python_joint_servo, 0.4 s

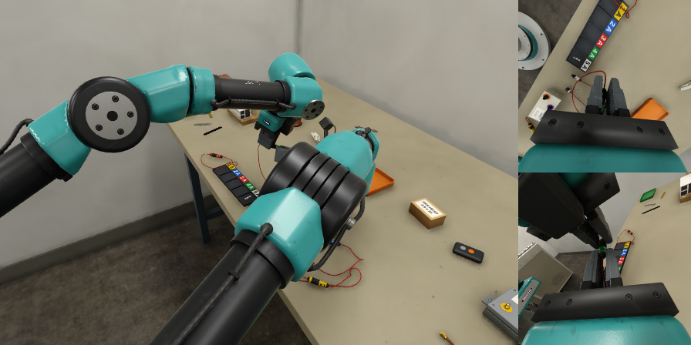R joints 1 70 46 71 83 83, 792 -39 131, -1 100 0, 95 1 -32, 9. L joints -25 72 44 -37 85 -55, 796 6 157, 1 35 -94, 100 0 1, 11. Camera 165 -393 600, 67 45 -59, 54 -84 -4
right.servo_j([0.025, 1.223, 0.809, 1.239, 1.444, 1.456])
right.gripper.move(0.009)
left.servo_j([-0.433, 1.252, 0.760, -0.638, 1.488, -0.963])
left.gripper.move(0.011)

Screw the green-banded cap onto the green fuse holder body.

right.servo_j([0.023, 1.195, 0.856, 1.248, 1.442, 2.300])
right.gripper.move(0.000)
left.servo_j([-0.433, 1.253, 0.761, -0.637, 1.486, -0.964])
left.gripper.move(0.000)
